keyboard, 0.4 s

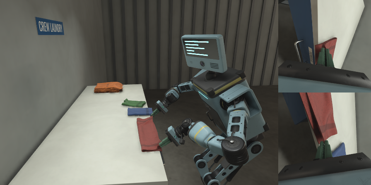R 102 645 1448, -76 63 -17, -64 -77 -3, 3. L 124 649 1009, -77 64 7, -63 -77 14, 3. Base. Camera 1489, -1 29 96, 100 2 0

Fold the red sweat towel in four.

R> w2 z2 L> r1 x2
